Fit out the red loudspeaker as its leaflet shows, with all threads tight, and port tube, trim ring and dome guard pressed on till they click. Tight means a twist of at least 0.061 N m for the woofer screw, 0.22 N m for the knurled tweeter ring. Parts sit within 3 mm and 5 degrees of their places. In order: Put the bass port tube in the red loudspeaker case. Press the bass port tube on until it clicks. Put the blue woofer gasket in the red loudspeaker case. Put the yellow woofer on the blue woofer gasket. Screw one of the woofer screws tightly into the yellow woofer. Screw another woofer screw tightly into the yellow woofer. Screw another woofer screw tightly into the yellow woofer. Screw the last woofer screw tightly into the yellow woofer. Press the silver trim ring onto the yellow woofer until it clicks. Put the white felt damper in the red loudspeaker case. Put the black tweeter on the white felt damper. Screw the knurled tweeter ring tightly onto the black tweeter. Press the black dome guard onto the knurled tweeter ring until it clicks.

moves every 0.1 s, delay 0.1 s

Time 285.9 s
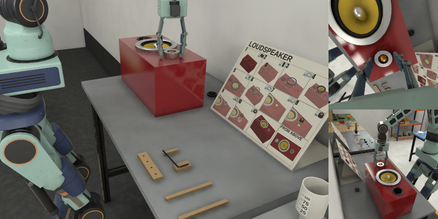C528 R507581523499600500595501533069e436461511

R500500501500442501500
R500500500500442500500
R500499500500442500500
R500499500500442500500
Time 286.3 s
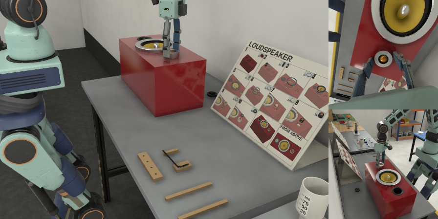C528 R507581523499600500536501593069e439460504

R500500500500442501500
R500501500500442501500
R500500500500442500500
R500500500500442500500
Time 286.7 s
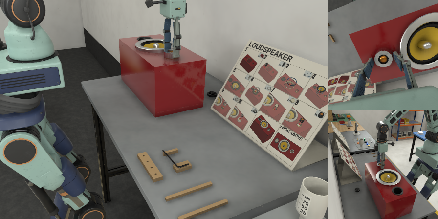C528 R507581523499600500451500587069e442459498

R500500500500442500500
R500500500500443501500
R500500500500442501500
R500500500500442500500
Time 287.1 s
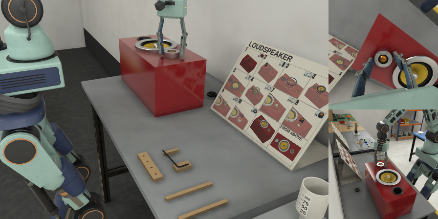C528 R507581523499600500402499519069e444459493

R500500500500442500500
R499500500500441500500
R500500500500442501500e505501490
R500500500500442501500
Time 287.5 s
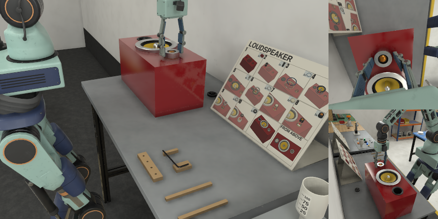C528 R507581523500600500422499437069e446459487

R500500501500446500460
R500500500501466500460
R500500500501488500460
R500500500500498500460
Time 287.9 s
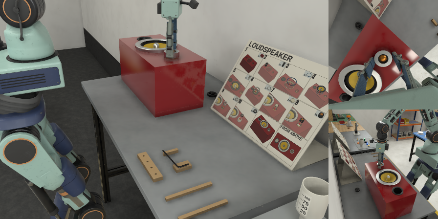C528 R507580524499600500484500401058e448460483

R500500500500504500490
R500500500500525500490
R500500500500547500490
R500501500500557500500
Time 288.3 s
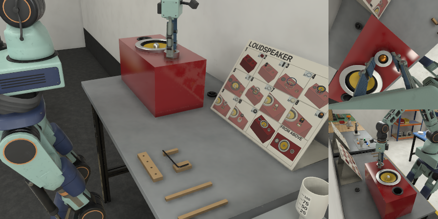C528 R507580524499600500471500404057e448460484

R500501499500558500500
R500501499500558500500
R500501499500558500500
R500501499499558500500
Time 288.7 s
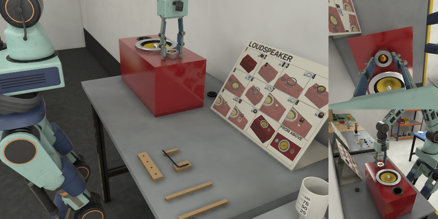C528 R507581524499600500408499460057e446459489

R500501499499559500500
R500501499500558500500
R500501499500557500500
R500501499500558500500
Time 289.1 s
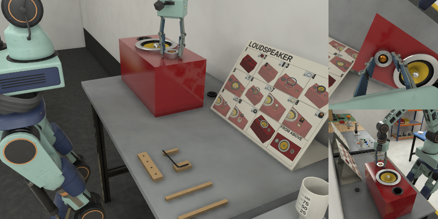C528 R507581524499600500410499544057e443459494

R500501499499559500500
R499501499499558500500
R499501499500558500500
R499501499500559500500
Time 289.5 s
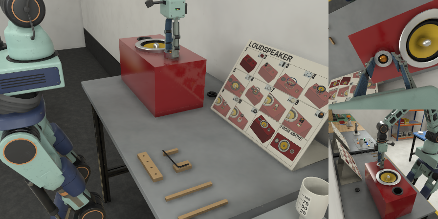C528 R507581524499600500476500597057e441459500

R499501499500558500500e493504517
R499500500500557500500
R499500500500558500500
R499500500500558500500
